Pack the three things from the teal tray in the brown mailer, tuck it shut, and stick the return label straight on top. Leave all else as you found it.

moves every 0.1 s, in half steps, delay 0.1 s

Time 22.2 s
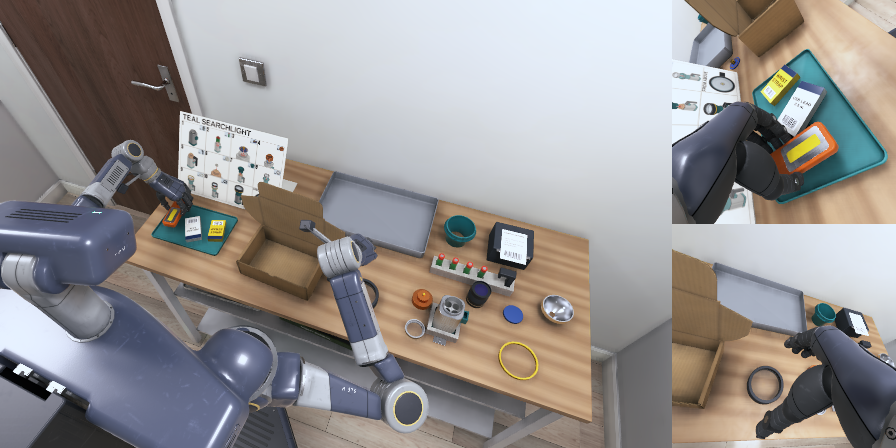C552 R509716388481598510562504578096t515488623i521606624m504606625r487607622l472604602e533707303 L371766468494600502403494525038t516485625i521431625m504431625r487433622l472435610e331713404

L572468446499504498500
L579474440498504499500
L581474440498504499500
L581476440499504498500e509516495
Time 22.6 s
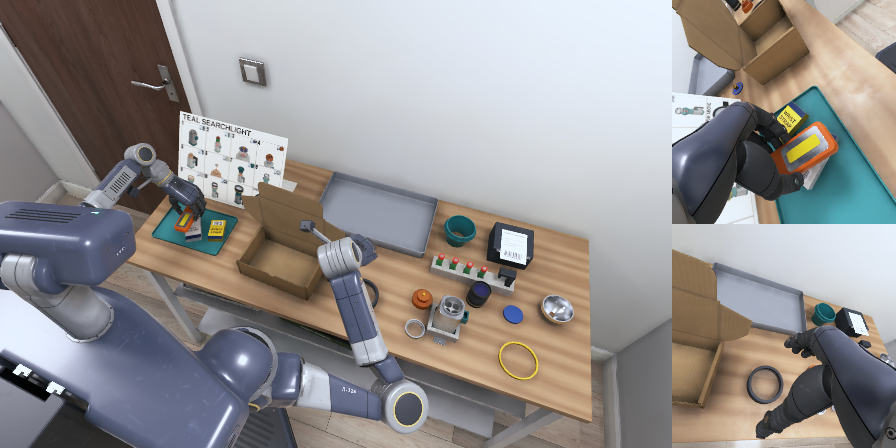C552 R509716388481598510562504578096t515488623i521606624m504606625r487607622l472604602e533707303 L387759457495600501404495528038t516485624i521431625m504431625r487433622l472435610e329716401

L581474440499504498500e511510501
L583474441499504498500e518508505
L584476443499504498500e526506509
L585480447499504498500e532504516
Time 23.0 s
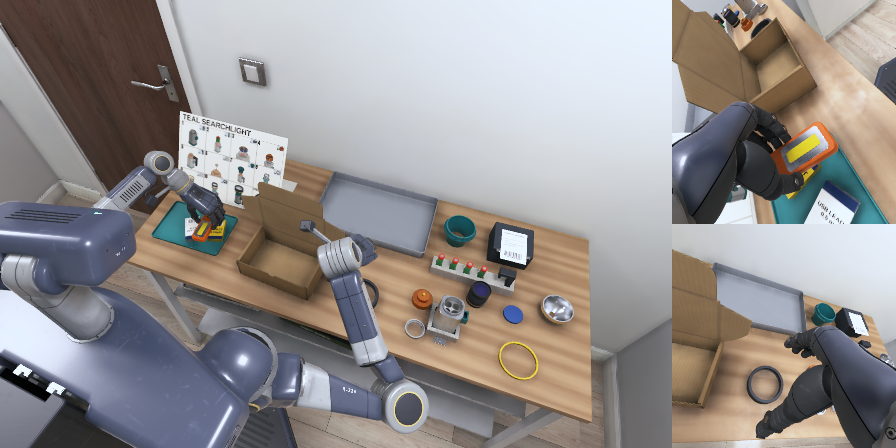C552 R509716388481598510563504578096t515488623i521606624m504606625r487607622l472604602e533707303 L405754444496600502405495531038t516485624i521431625m504431625r487433622l472435610e332719401

L588484452e539500520
L592486457499504498500e546498524
L593490461499504496500e553494527
L594494465499504498500
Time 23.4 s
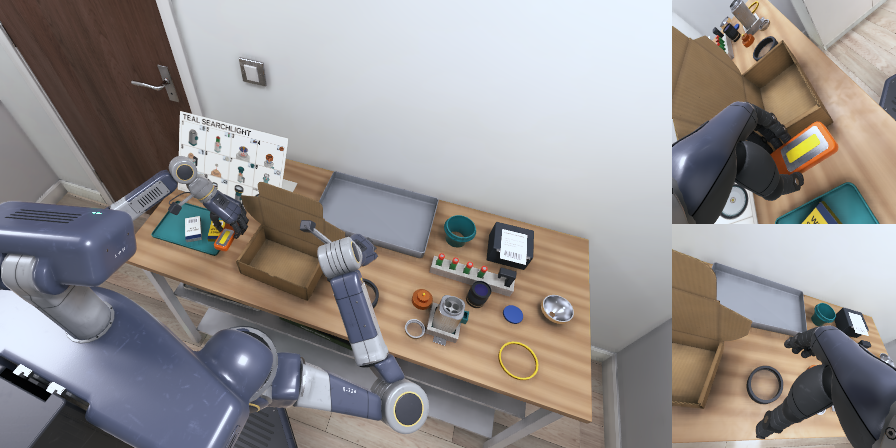C552 R509717388481598510562504578096t515488623i521606624m504606625r487607622l472604602e533707303 L425751434497600501406496534038t516485624i521431625m504431625r487433622l472435610e340719405

L595496467499504498500
L597496466
L597496466499502498500
L595498467499504498500e573484517
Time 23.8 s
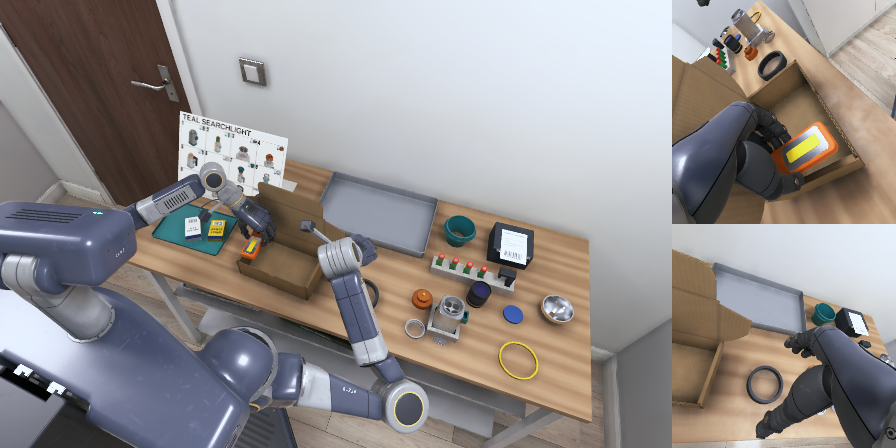C552 R509716388481598510563504578096t515488623i521606624m504606625r487607622l472604602e533707303 L447750427497600500407497536038t516485624i521431625m504431625r487433622l472435610e354718410

L595500467501504498500e574482512
L591504468501504498500e574484506
L583510470499504496500e570490499
L562530478499504496500
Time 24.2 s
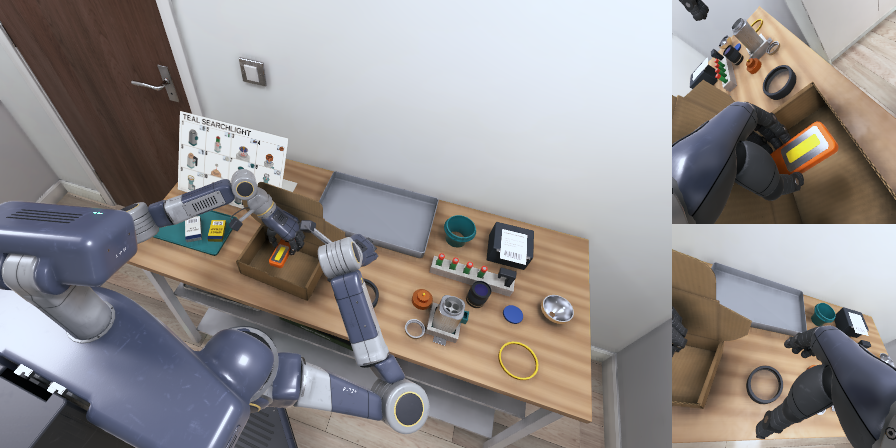C552 R509716388481598510563504578096t515488623i521606624m504606625r487607622l472604602e533707303 L468751421498600500408498539038t516485624i521431625m504431625r487433622l472435610e371714413

L539552485501504498500
L518570491
L503574497499502498500
L498564499499502498500
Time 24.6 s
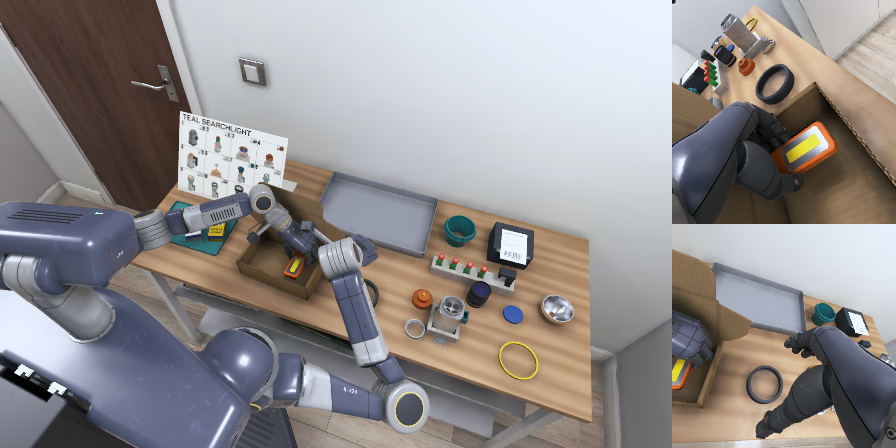C552 R509717388481598510563504578096t515488623i521606624m504606625r487607622l472604602e533707303 L476764418499600500409499541038t516485624i521431625m504431625r487433622l472435610e380717410

L498546499
L498524499
L498506499
Lt498488498
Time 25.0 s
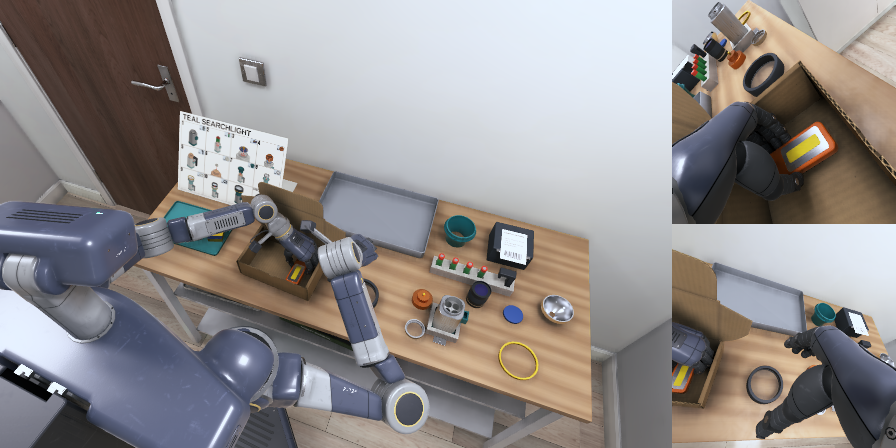C552 R509716388481598510562504578096t515488623i521606624m504606625r487607622l472604602e533707303 L476773418500600500409500542038t516485624i521431625m504432625r487433622l472435610e381721407

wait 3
L496500499
hold
L496500501
hold
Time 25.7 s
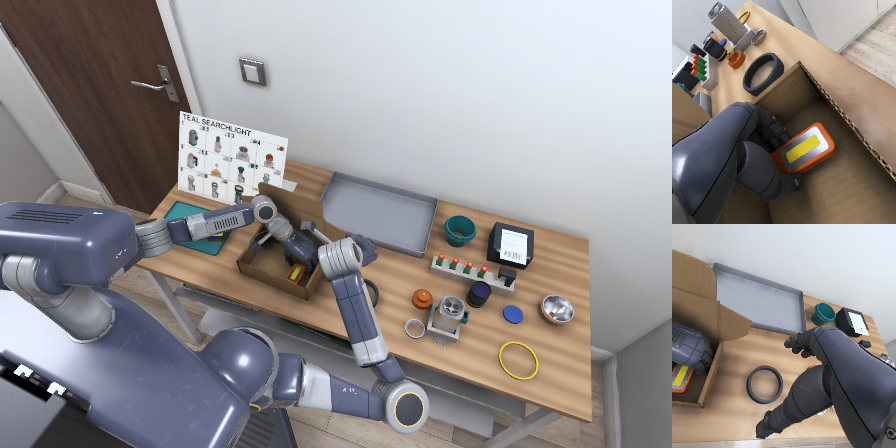C552 R509717388481598510563504578096t515488623i521606624m504606625r487607622l472604602e533707303 L476773418500600500409500542038t515485624i521431625m504431625r487432622l472435610e381722407

hold
hold
L496502499t499494499i500503499m500502499r500502499
L496498499t500501500i500501500m500501500r500501500
L498478499t500502500i500498500m500498500r500498500l500498500e496488507
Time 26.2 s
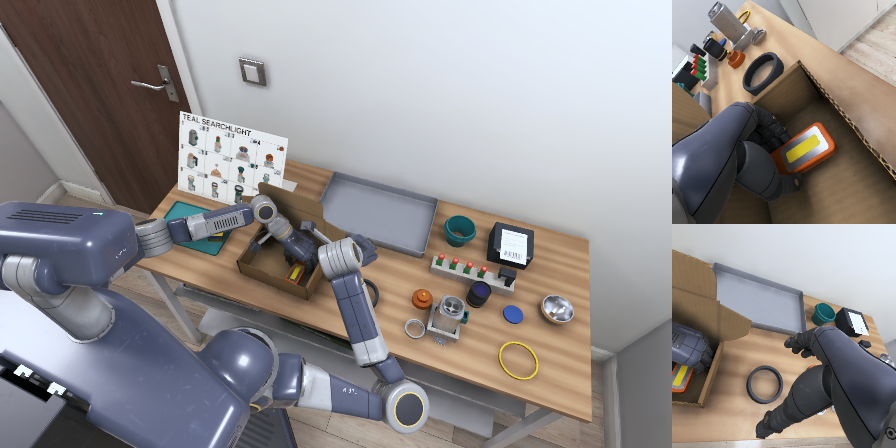C552 R509717388481598510562504578096t515488623i521606624m504606625r487607622l472604602e533707303 L476773418500600500409500542039t515485624i521431625m504431625r487432622l472435610e381722407

L498454499499498498500t500502500i500497500m500497500r500497500l500497500e494478516
L498428499499494498500t500503500i500496500m500495500r500495500l500495500
L492416500500488500500t500507500i500488500m500488500r500489500l501488500
L475424507500484500500t500514500i500481500m500481500r500481500l499478499
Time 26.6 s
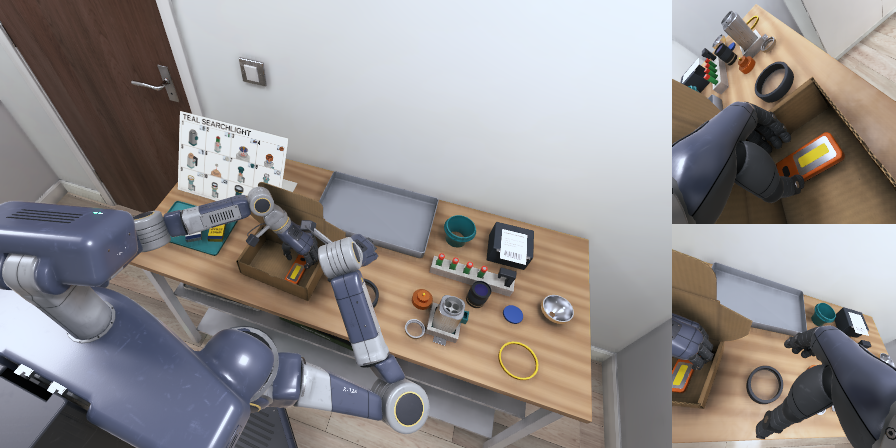C552 R509717388481598510562504578096t515488623i521606624m504606625r487607622l472604602e533707303 L476762418500600500408500539046t515489624i521428625m504427625r487428622l472431610e379718410

L454440513500484500500t500509500r500483500l500481499
L429464522500482500500t500504500r500488499
L410484527500482500500t500499500l501497499e420512496
L400496528498482501500l500498499e414516489
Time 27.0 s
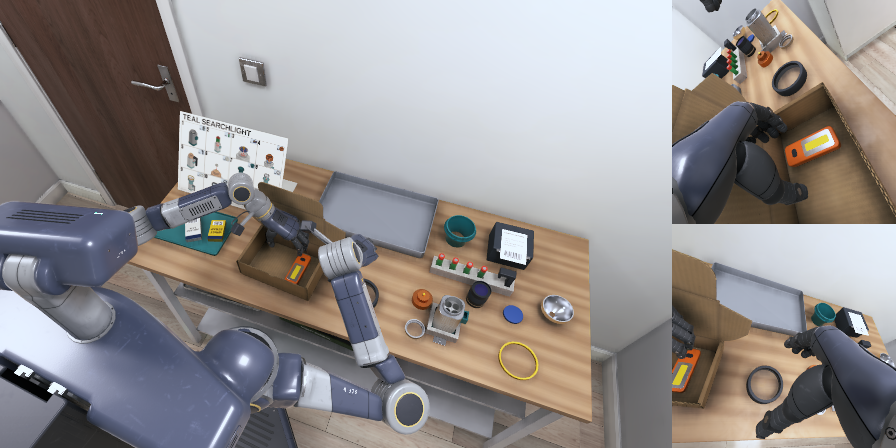C552 R509717388481598510562504578096t515488623i521606624m504606625r487607622l472604602e533707303 L464751422500600501403500526073t515498624i521410625m504410625r487409622l472409609e369716412

L398498529498482501500e415518480
L399500531500482500500l500499500e420520473
L399500533500482500500e425516469
L399502533501482502500l501500500
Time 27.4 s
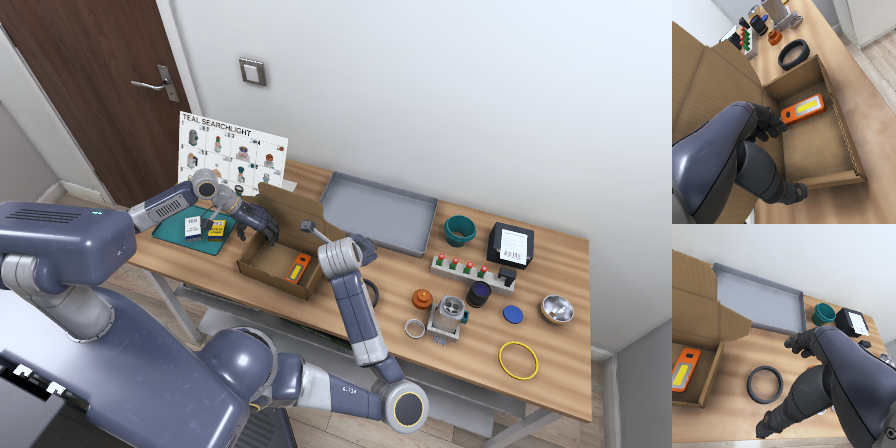C552 R509716388481598510562504578096t515488623i521606624m504606625r487607622l472604602e533707303 L442751429501600500401501512073t515498624i521410625m504410625r487408621l472407608e350721407

L399504533501482502500
L402512536498484501500l500499500
L405518539498484501500e449512460
L406522543501482502500e454508463
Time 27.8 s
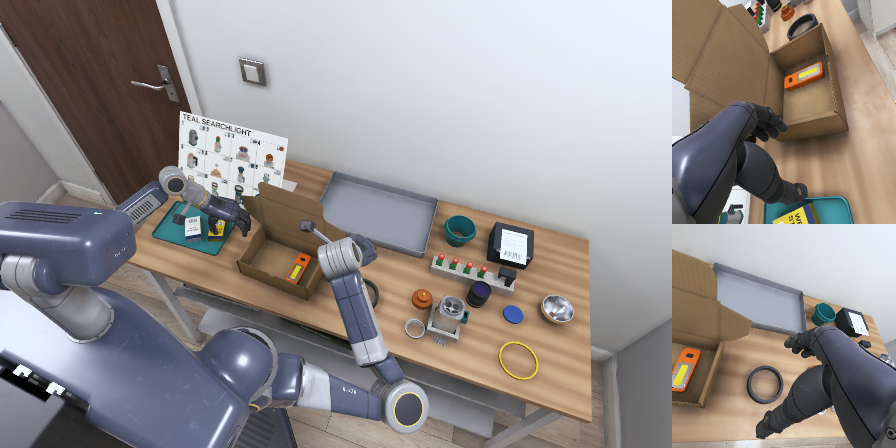C552 R509716388481598510562504578096t515488623i521606624m504606625r487607622l472604602e533707303 L420753437501600500400501499073t515498624i521410625m504410625r487408621l473408608e336725398

L406526543501482502500e461508463
L406526543500482500500e467508466
L409526545500482500500e472506468
L409526545501482502500
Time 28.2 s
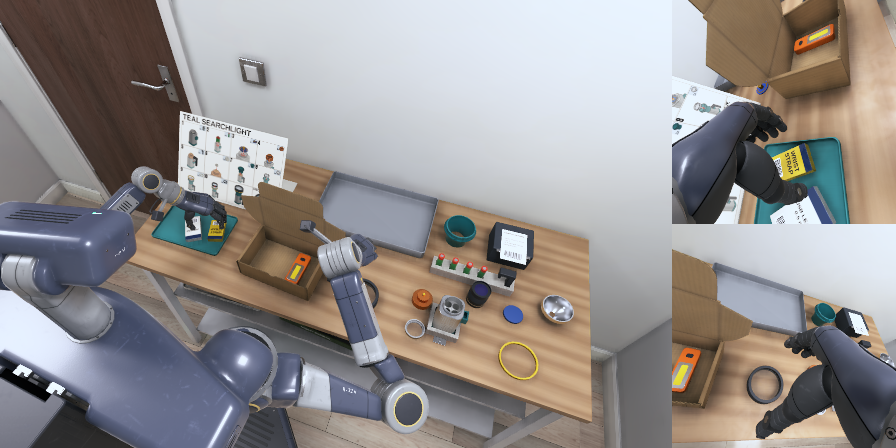C552 R509716388481598510562504578096t515488623i521606624m504606625r487607622l472604602e533707303 L400758446501600500401501485073t515498624i521410625m504410625r487408621l472407608e326727389

L414524541501482502500
L446514523
L483504507
hold
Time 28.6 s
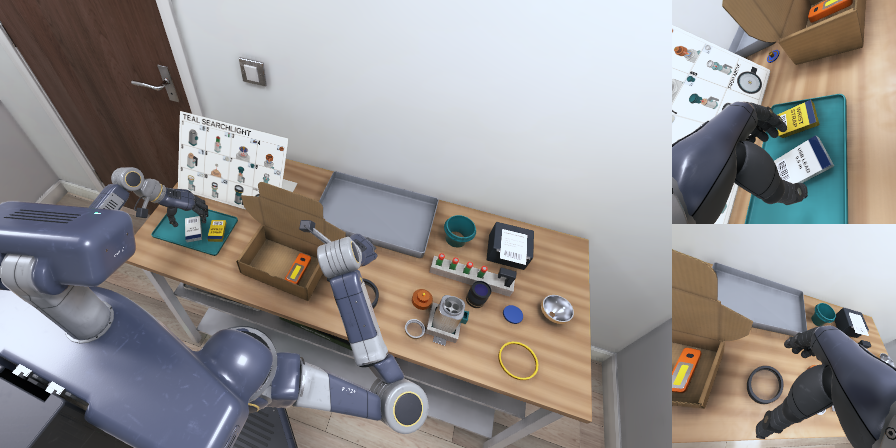C552 R509716388481598510562504578096t515488623i521606624m504606625r487607622l472604602e533707303 L385763453500600500403500475073t515498624i521410625m504410625r487408621l472407608e323728384

L501498498
L499502498t500495500i500505500m500504500r500505500l500507501
L499520498t500494500i500506500m500505500r500506500l500508501
L501538498m500505500r500506500l500507501
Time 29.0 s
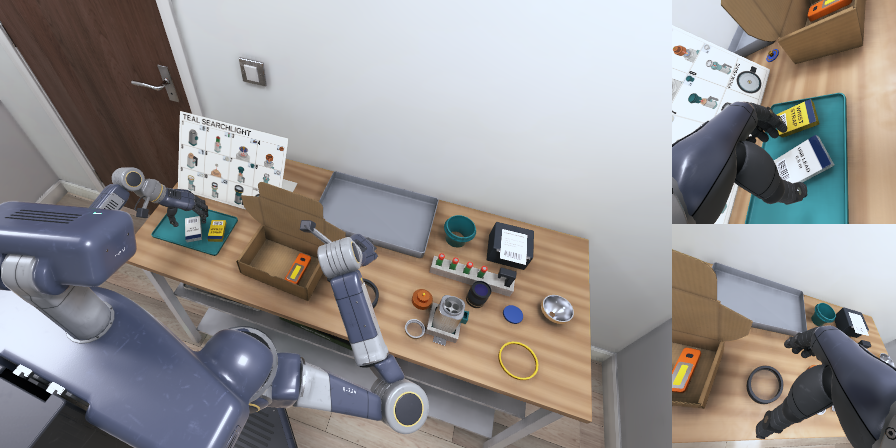C552 R509716388481598510562504578096t515488623i521606624m504606625r487607622l472604602e533707303 L385763453500600500403500475068t515495624i521412625m504412625r487411621l473412609e323728384

L501540498t500495500i500505500m500505500r500506500l500506500
L499534498t500495500i500505500m500505500r500505500l500506500
L499524498t500495500i500505500m500505500r500505500e501504496
L499516498t500496500i500505500m500505500r500505500l500505500
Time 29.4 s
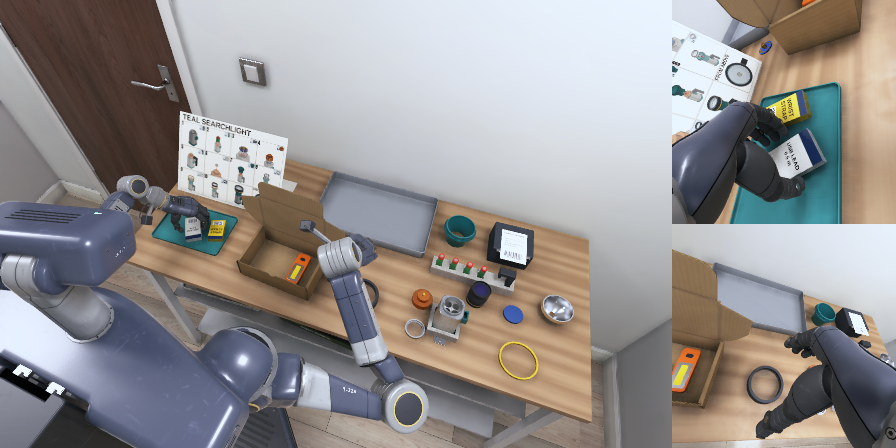C552 R509716388481598510562504578096t515488623i521606624m504606625r487607622l472604602e533707303 L385772453500600500403500475056t515489624i521419625m504418625r487418621l473420609e325731383

L498508499t500496500i500505500m500505500r500505500l500506500
L499504498t500496500i500505500m500505500r500505500
Lt500496500i500505500m500505500r500505500l500505500
Lt499500500i499500500m500501500r500505500l500502500
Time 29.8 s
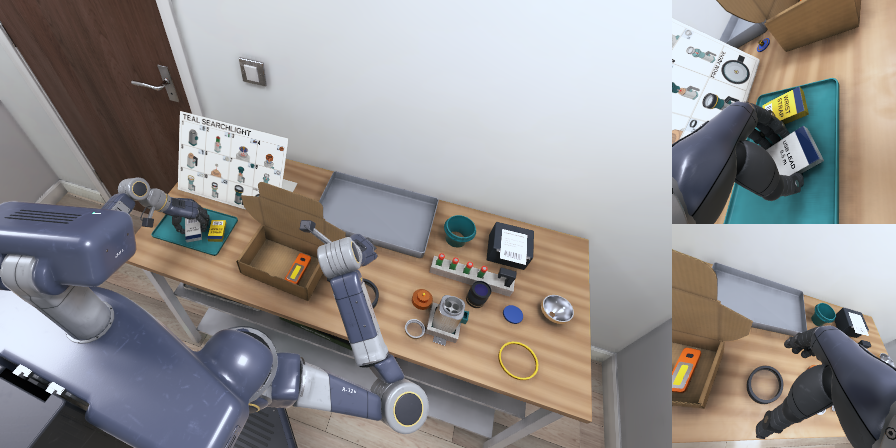C552 R509716388481598510562504578096t515488623i521606624m504606625r487607622l472604602e533707303 L385773453500600500403500475047t515486624i521424625m504423625r487424621l472426609e325731382

Lt500495500i500501500r501500500l500499500
Lt500490499i500503500m500500499r501500500l500499500
Lt501486498i500506499m500502499r500501500
L499500498t500488498m500503499r500501500
Lt500488499i500508499m500505500l500502500
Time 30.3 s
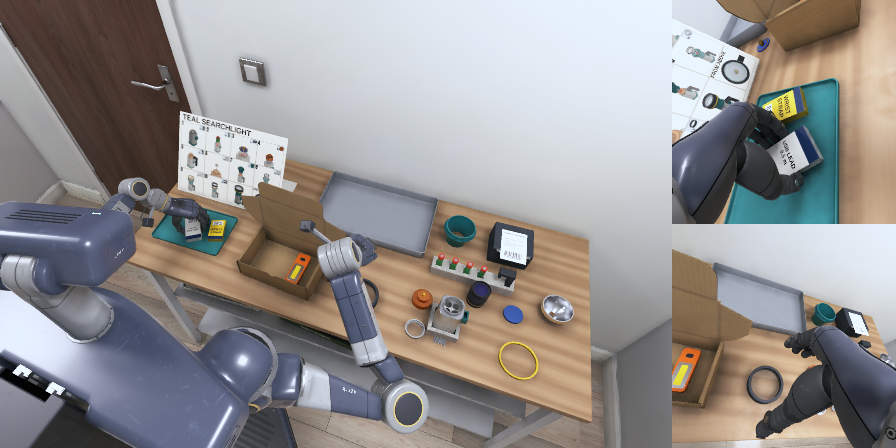C552 R509716388481598510562504578096t515488623i521606624m504606625r487607622l472604602e533707303 L385773453500600500403500475045t515484624i521424626m504423625r488424622l472427609e325731382

Lr500502500
Ll500501500
L501500498t500488498i500507499m500504499
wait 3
L503482497
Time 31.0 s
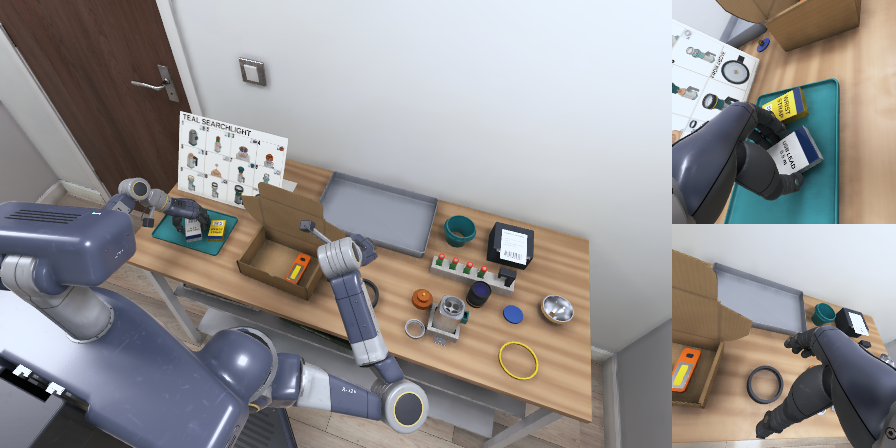C552 R509716388481598510562504578096t515488623i521606624m504606625r487607622l472604602e533707303 L385774453500600500403500475045t515484624i521425625m504425625r487425622l472428609e325731382

R499498498 L509462493
L523452487500506500500
L543450477500510500500
L565454467500514500500e510486526
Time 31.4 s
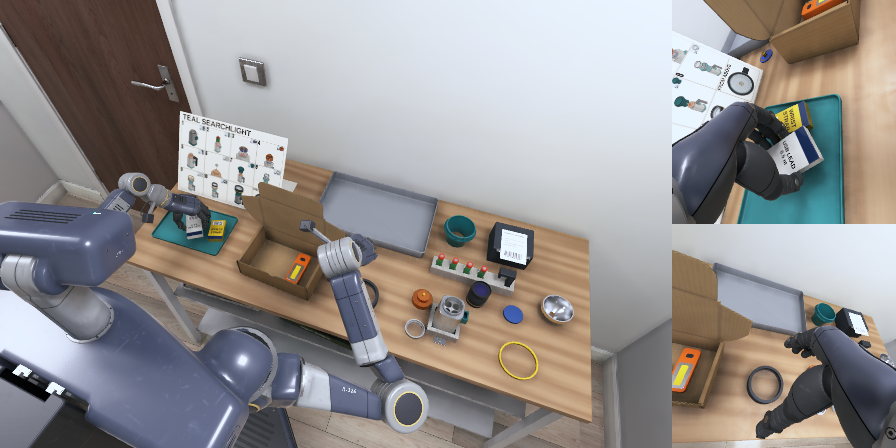C552 R509716388481598510562504578096t515488623i521606624m504606625r487607622l472604602e533707303 L389766451500600500402500478045t515484624i521425625m504425625r487425622l472428609e324730384

L580462459500518500500e517486532
L587466455500522500500e525486537
L589464454500522500500e530486541
L591466454499520498500e537486544
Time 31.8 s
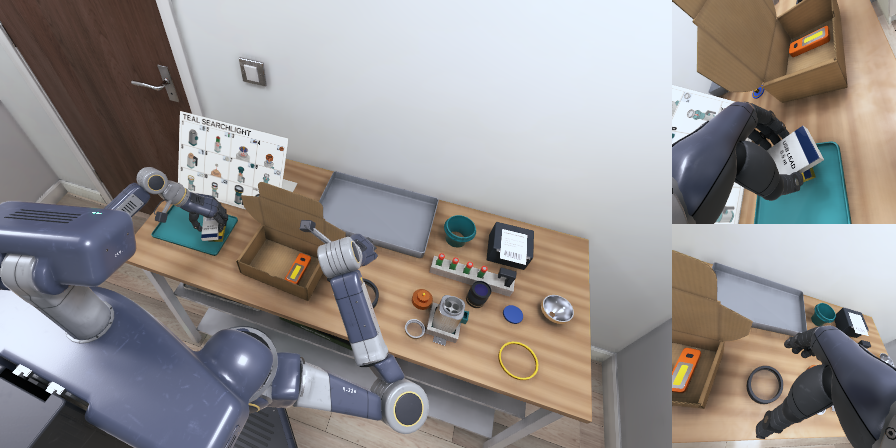C552 R509716388481598510563504578096t515488623i521606624m504606625r487607622l472604602e533707303 L407757443499600500400499492045t515484624i521425625m504425625r487425622l472428609e328727391

L591468454499520498500e544484544
L591472455500520500500e550482544
L592480457500520500500e558482544
L595490461499522498500e565484540
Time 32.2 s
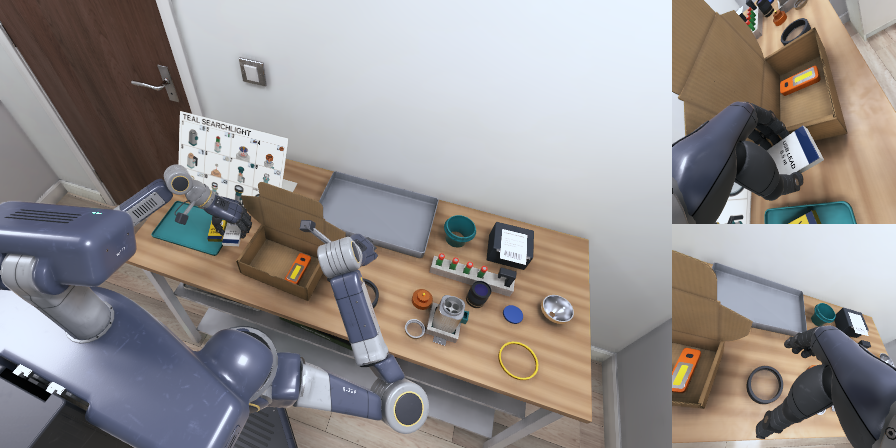C552 R509716388481598510563504578096t515488623i521606624m504606625r487607622l472604602e533707303 L428751433499600500400499508045t515484624i521425625m504425625r487425622l472428609e337723400

L595496463501522498500e570484536
L592502464502520499500e573486529
L584512466500520500500e572490521
L563534474499520498500e558500508
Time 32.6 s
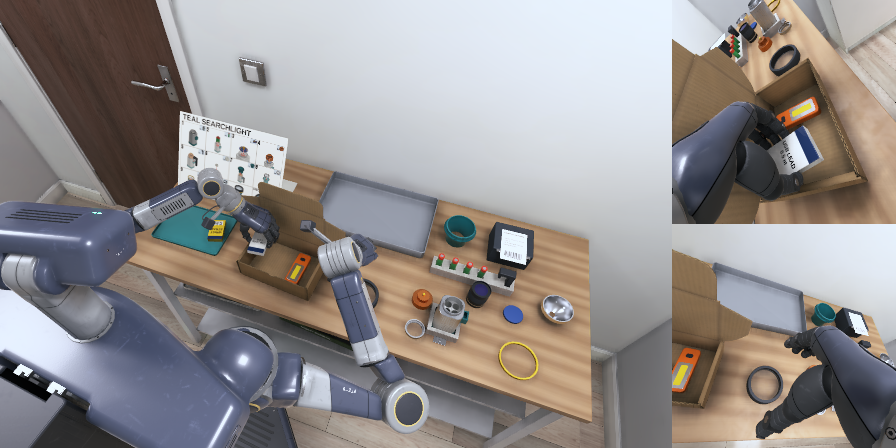C552 R509716388481598510563504578096t515488623i521606624m504606625r487607622l472604602e533707303 L449751426499600500403499524045t515484624i521425625m504425625r487425622l472428609e352719409

L541556482499520498500
L518572491499518498500
L505578496501516498500
L498570499502512499500
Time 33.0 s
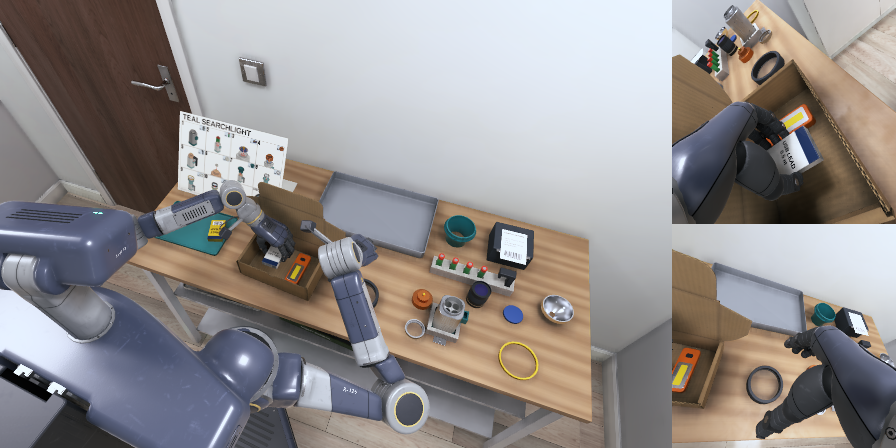C552 R509716388481598510562504578096t515488623i521606624m504606625r487607622l472604602e533707303 L457764423500600500407500538045t515484624i521425625m504425625r487425622l472428609e362721409

L496550499
L498526499500502500500
hold
hold
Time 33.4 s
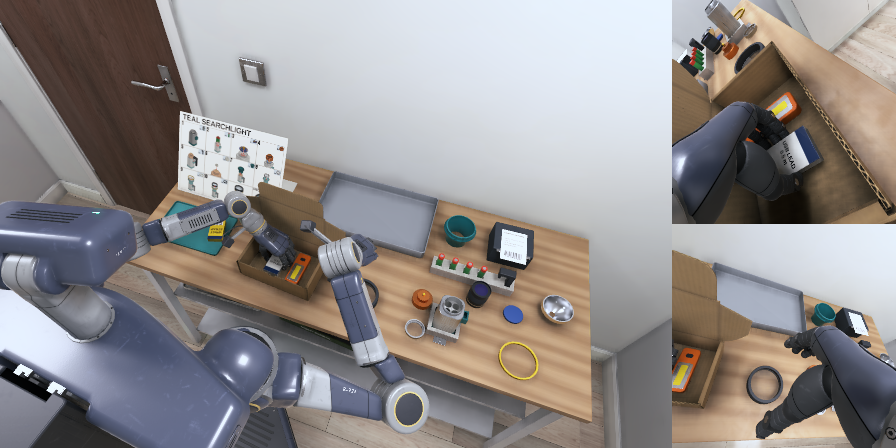C552 R509716388481598510562504578096t515488623i521606624m504606625r487607622l472604602e533707303 L457774423500600500409500542045t516485624i521425625m504425625r487425622l472428609e364725406

L498500499t500490499i500505499m500502499
L498498499t500497500i500502500m500501500r500501500
L498480499t500501500i500499500m500499500r500499500l500499500
L498456499500498500500t500502500i500498500m500498500r500498500l500497500e496482514
L498432499500494500500t500503500i500497500m500497500r500496500l500496500e491474519
L496422499500492500500t500504500i500496500m500496500r500495500l500495500e491472519
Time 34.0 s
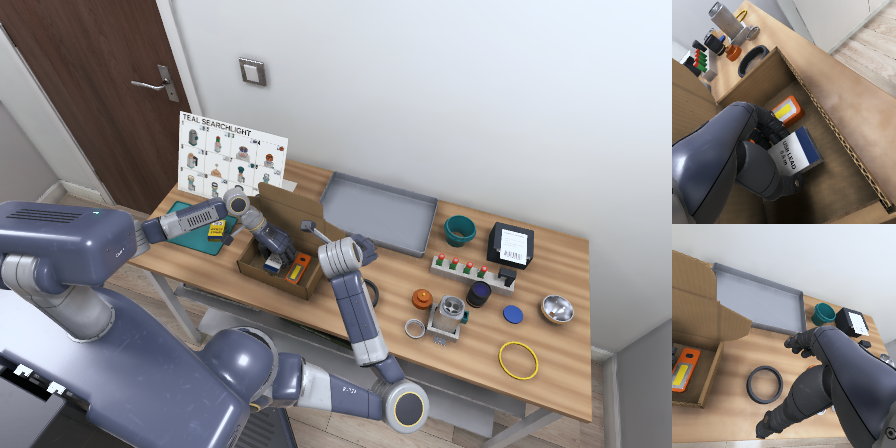C552 R509716388481598510562504578096t515488623i521606624m504606625r487607622l472604602e533707303 L457769423500600500409500541048t516486624i521423625m504423625r487424622l472427609e364724407

L485424504500490500500t500511500i500488500m500488500r500487500l500483499e483474515
L468434511500486500500t500508500
L445454520500486500500
L426476525500486500500
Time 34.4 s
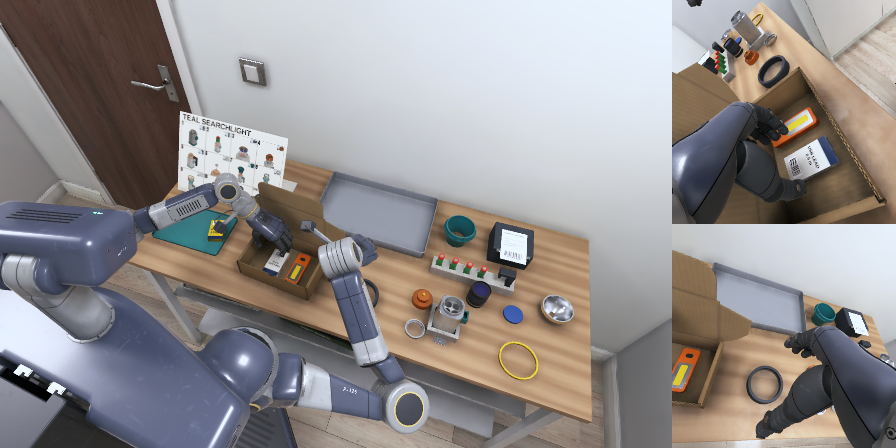C552 R509716388481598510562504578096t515488623i521606624m504606625r487607622l472604602e533707303 L454754424500600500406500534067t515495625i521413626m504413625r487412622l472411609e359719410

L413490529500486500500
L407498532500486500500e431510476
L406502535500486500500e434506473
L406504535500486500500e441508469
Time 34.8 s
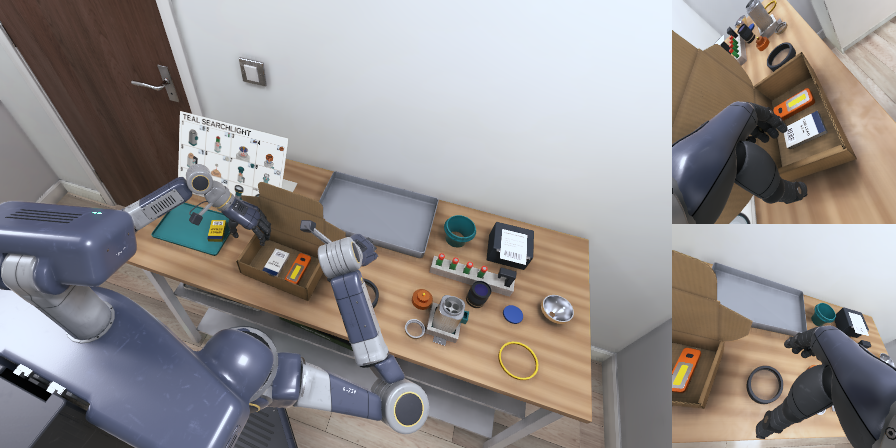C552 R509716388481598510562504578096t515488623i521606624m504606625r487607622l472604602e533707303 L436750430500600501403500523070t515496624i521411625m504411625r487410622l472409608e345721406

L408508536498486501500e450510469
L414514541498486501500e458508470
L426522548500486500500e471504479
L439532557501486502500
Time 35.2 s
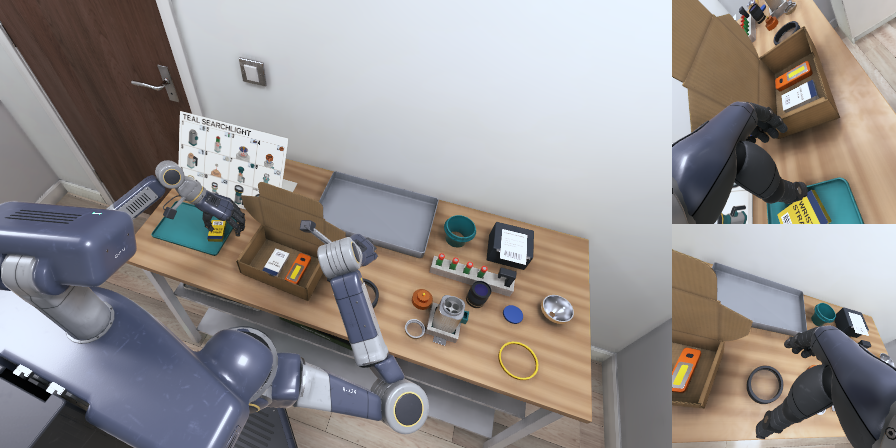C552 R509716388481598510562504578096t515488623i521606624m504606625r487607622l472604602e533707303 L416752439500600500401500512070t515496624i521411625m504411625r487410622l472409608e333723398

L456542566501486502500
L472544568500486500500
L485530544
hold
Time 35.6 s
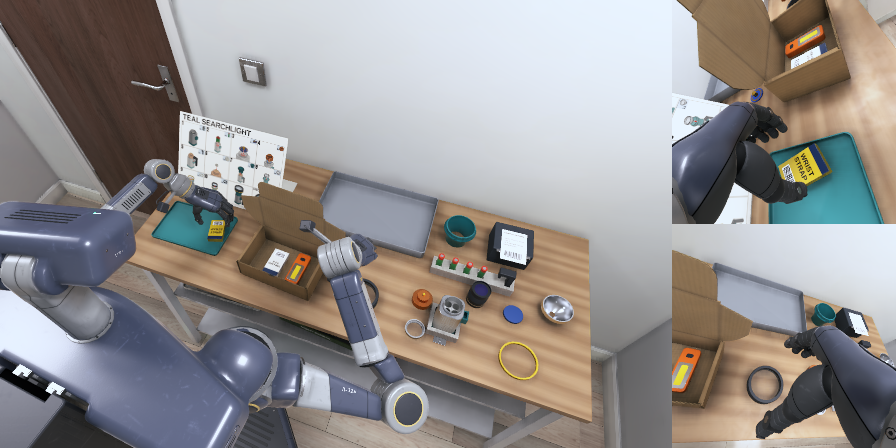C552 R509716388481598510563504578096t515488623i521606624m504606625r487607622l472604602e533707303 L406761453500600499400500502070t515496624i521411625m504411625r487410622l472409608e333723397

L499498498502500501500
hold
L499502498t500496500i500504500m500504500r500504500l500507501
L498520499t500495500i500505500m500505500r500505500l500508501
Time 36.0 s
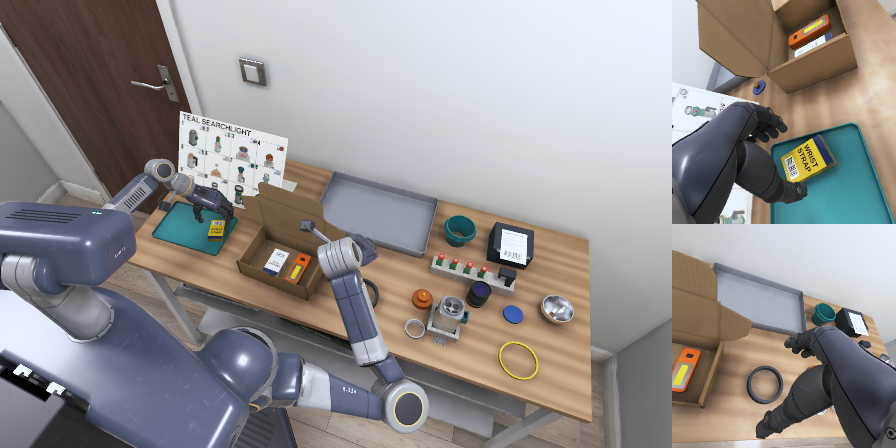C552 R509716388481598510562504578096t515488623i521606624m504606625r487607622l472604602e533707303 L405762455500600500400500501070t515496624i521411625m504411625r487410622l472409608e333723398

L495538497t500495500i500505500m500505500l500507501
L495540497t500495500i500505500m500505500r500505500l500505500
L497534497t499496500i500505500m500505500r500505500l500505500
L499524498t499496500i500505500m500505500r500505500l500504500
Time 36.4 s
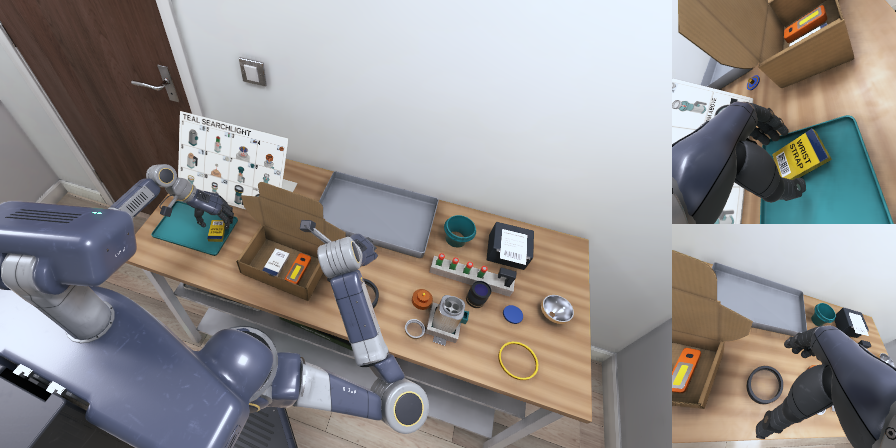C552 R509716388481598510562504578096t515488623i521606624m504606625r487607622l472604602e533707303 L404769455500600500400500501059t516491624i521417625m504416625r487415622l472418609e334726396

L499518498t500496500i500505500m500505500r500505500l500505500
L499510498t500496500i500505500m500505500r500505500l500505500
Lt500496500i500505500m500505500r500505500l500505500
Lt500496500i500505500m500505500r500505500l500505500
